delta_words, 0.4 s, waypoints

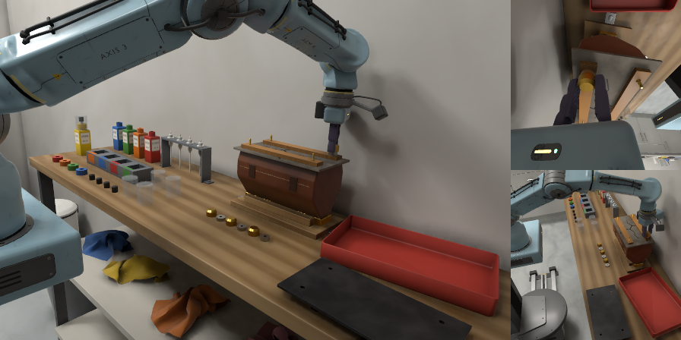R 178 164 774, -1 100 0, -36 0 -93, 24. Base. Camera 350, 1 28 96, 100 -5 0

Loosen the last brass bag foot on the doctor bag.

R right 6 up 1 near 4 ccw 18 close 24 B500500500
